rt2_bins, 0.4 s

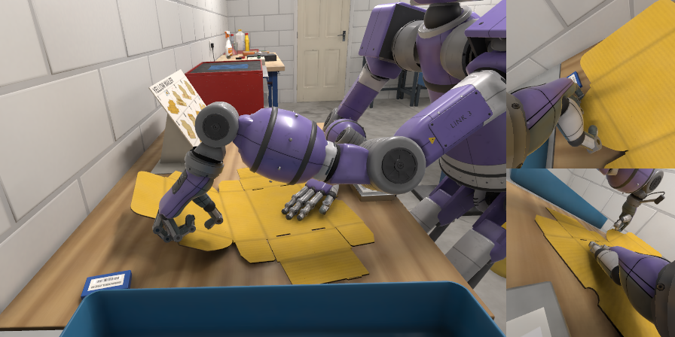R 375 28 759, 24 17 -96, 81 50 29, 30, tips 55 104 74, 27 144 96, 4 154 102, -18 145 97. L 673 161 854, -21 -2 -98, -97 -9 22, 30, tips 16 -16 107, 16 -79 108, 6 -43 74, -10 -40 66. Base. Camera 650 695 1210, -16 -90 -39, -98 19 -4

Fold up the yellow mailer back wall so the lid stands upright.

0 128 128 128 128 128 128 215 128 128 128 128 128 127 127 127 129 128 128 128 107 129 167 127 132 111 182 128 128 128 128 130 127 128 128 128 128 128 128 128 128 128
